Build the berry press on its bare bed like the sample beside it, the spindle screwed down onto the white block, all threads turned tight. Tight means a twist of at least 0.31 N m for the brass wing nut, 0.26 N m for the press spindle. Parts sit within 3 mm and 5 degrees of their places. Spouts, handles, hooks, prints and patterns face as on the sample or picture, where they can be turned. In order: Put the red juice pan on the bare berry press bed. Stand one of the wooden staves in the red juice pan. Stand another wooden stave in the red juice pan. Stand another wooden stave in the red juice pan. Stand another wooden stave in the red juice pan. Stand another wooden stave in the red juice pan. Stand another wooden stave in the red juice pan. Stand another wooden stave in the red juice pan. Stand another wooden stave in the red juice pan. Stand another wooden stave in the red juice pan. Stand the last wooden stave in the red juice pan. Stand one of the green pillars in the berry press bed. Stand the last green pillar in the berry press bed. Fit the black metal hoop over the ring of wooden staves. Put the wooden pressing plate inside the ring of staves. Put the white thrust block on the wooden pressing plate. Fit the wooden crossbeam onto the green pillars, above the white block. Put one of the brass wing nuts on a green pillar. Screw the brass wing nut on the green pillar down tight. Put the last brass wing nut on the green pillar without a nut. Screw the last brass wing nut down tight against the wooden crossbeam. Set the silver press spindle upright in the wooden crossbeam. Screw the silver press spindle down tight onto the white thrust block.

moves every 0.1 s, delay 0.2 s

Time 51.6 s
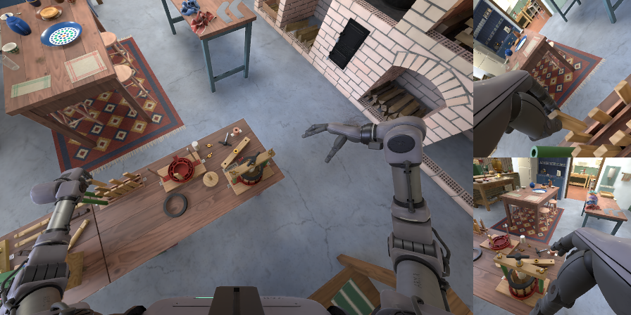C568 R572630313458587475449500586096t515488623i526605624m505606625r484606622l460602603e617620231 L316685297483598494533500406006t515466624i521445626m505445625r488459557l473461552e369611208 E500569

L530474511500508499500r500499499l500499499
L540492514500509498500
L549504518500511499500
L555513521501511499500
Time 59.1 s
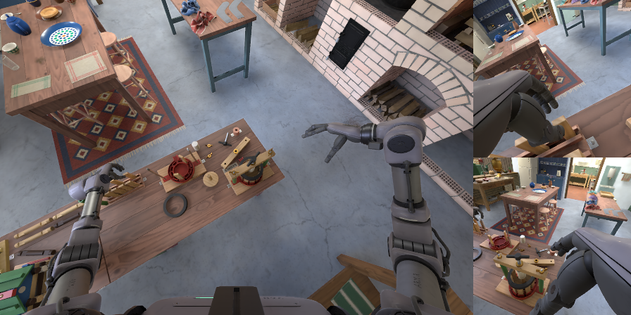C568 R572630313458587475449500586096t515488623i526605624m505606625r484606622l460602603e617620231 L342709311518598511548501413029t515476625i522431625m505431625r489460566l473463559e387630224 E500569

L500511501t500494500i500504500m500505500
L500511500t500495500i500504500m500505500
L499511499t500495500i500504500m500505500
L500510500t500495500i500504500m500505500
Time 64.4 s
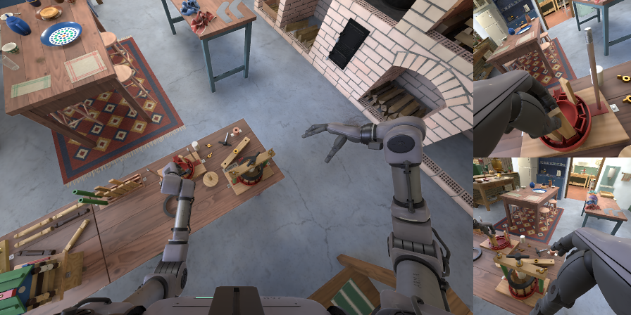C568 R572630313458587475449500586096t515488623i526605624m505606625r484606622l460602603e617620231 L423707314512598514567502426006t515463624i522441625m505443625r488457556l472460551e445652208 E500569

L500505500
L500506500
L500506500t502481493
L500505500
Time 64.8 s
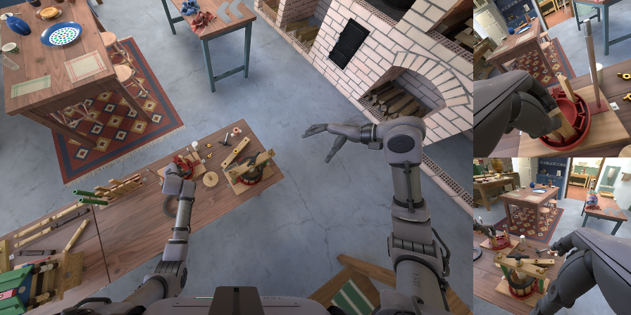C568 R572630313458587475449500586096t515488623i526605624m505606625r484606622l460602603e617620231 L423710314512598514567502426006t515463624i522441625m505443625r488457556l472460551e445652209 E500569

hold
hold
Lt502482494i499509497m500510496
L500500500t501492497i500504498m500504498
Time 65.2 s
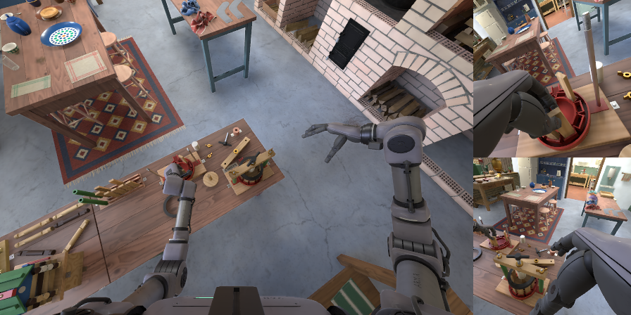C568 R572630313458587475449500586096t515488623i526605624m505606625r484606622l460602603e617620231 L423711314512598514567502426006t515463625i521441625m505443625r488457556l472460551e445652209 E500569

Lt500500499i500499500m500499500
Lt500501500
L500500500i500499500m500499500
L500498500t500501500i500499500m500499500
L500490500t500501500i500498500m500498500
L499482499500500501500t500506500i500495500m500495500r500501502l500501501
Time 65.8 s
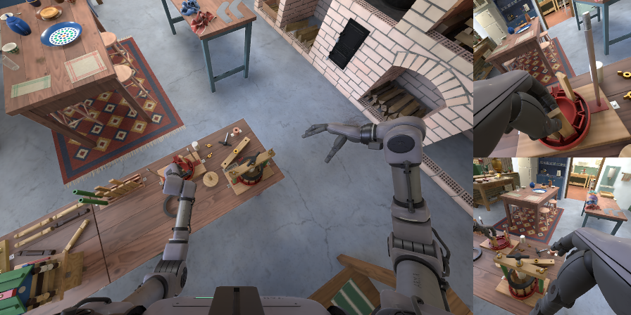C568 R572630313458587475449500586096t515488623i526605624m505606625r484606622l460602603e617620231 L423711314512598514567502426010t514465625i522439625m505441626r488457556l472460551e445652209 E500569

L496479494499501501500t500509500i501491500m500492500r500501505l500501504
L490481486498502502500t500509500i501492500m500492500r500501505l500501505
L479488475497502503500r500501506l500501505
L470495465497503504500i500500501r500501505l500501504
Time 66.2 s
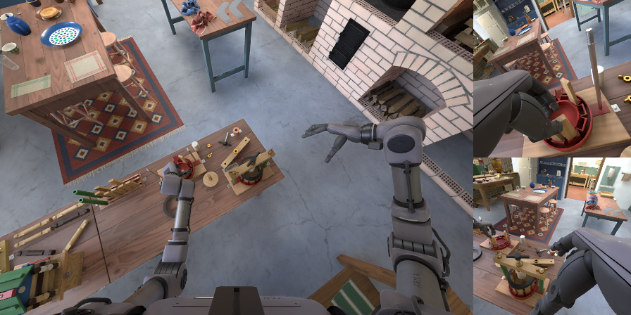C568 R572630313458587475449500586096t515488623i526605624m505606625r484606622l460602603e617620231 L421704312511598513567502426023t514472625i522433625m505434626r488459559l473461553e444652205 E500569

L460499461496503505500r500501504l500501504
L453501463495503506500t501500500i500501500
L447501475496504506500r500500501
L442501485496504505500
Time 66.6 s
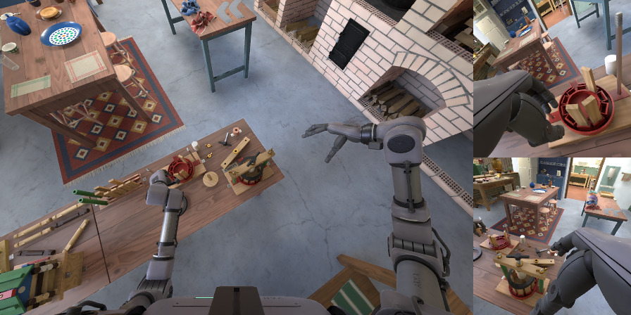C568 R572630313458587475449500586096t515488623i526605624m505606625r484606622l460602603e617620231 L406702297505600508564503423030t514476625i522431626m505431626r489460565l473462559e427649191 E500569

L438501495495504505500
L438501502495503506500
L438501506495503506500
L438501507495504506500
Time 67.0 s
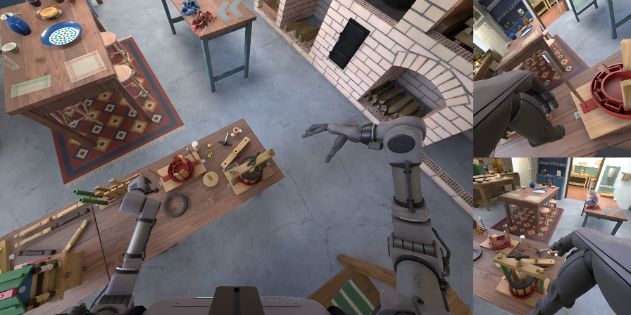C568 R572630313458587475449500586096t515488623i526605624m505606625r484606622l460602603e617620231 L380702291498600501558502419030t515475625i522431625m505431626r489460566l473462560e402640191 E500569

L439500507496503506500
L443502506496503506500
L454506505497503505500
L466510504498502503500
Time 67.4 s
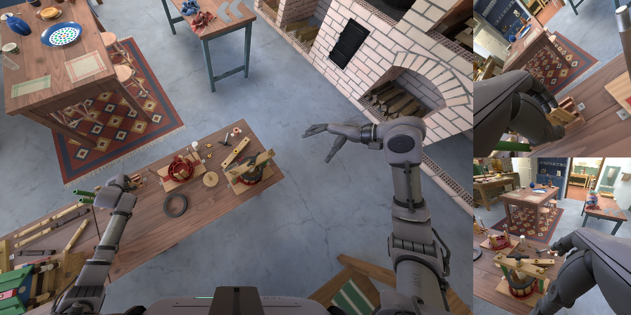C568 R572630313458587475449500586096t515488623i526605624m505606625r484606622l460602603e617620231 L353703293489599494554501416030t515475625i522431625m505431626r489460566l473462560e390633200 E500569

L482514502499501502500
L494515501499501502500
L500511500
hold
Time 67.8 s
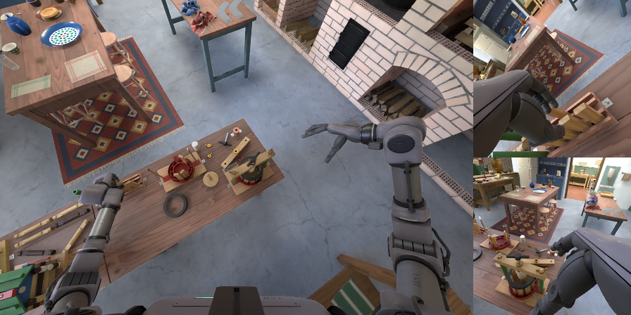C568 R572630313458587475449500586096t515488623i526605624m505606625r484606622l460602603e617620231 L340707295485599491551500414030t515475625i522431625m505431626r489460566l473462560e390634207 E500569

hold
hold
L498505499500501500500t500497500i500502500m500502500
L497509499501502499500t500494500i500505500m500506500
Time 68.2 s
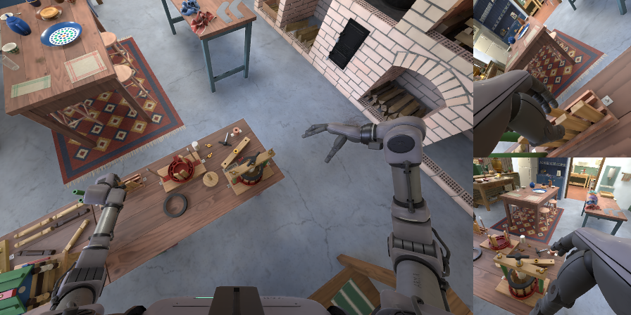C568 R572630313458587475449500586096t515488623i526605624m505606625r484606622l460602603e617620231 L341709295484598491551500414030t515475625i522431625m505431626r489460566l473462560e391634208 E500569

L498510499
L499511500t500495500i500505500m500506500
L500511500t500495500i500505500m500506500
L501510500t500495500i500505500m500506500
